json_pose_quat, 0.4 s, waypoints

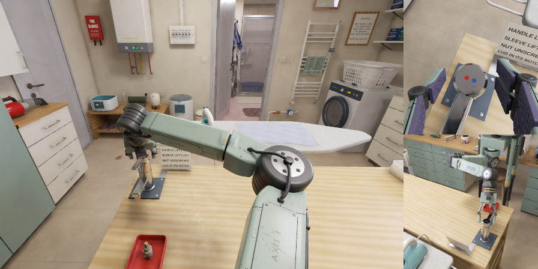R 826 234 171, 59 22 -78, 35 -94 0, 66. Camera 248 2 547, 89 2 -45, 2 -100 0
{"arm": {"position": [0.826, 0.234, 0.171], "rotation": [0.057, -0.928, -0.168, -0.327], "gripper": 0.066}}

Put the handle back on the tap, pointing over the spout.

{"arm": {"position": [0.800, 0.224, 0.222], "rotation": [0.056, -0.929, -0.166, -0.327]}}
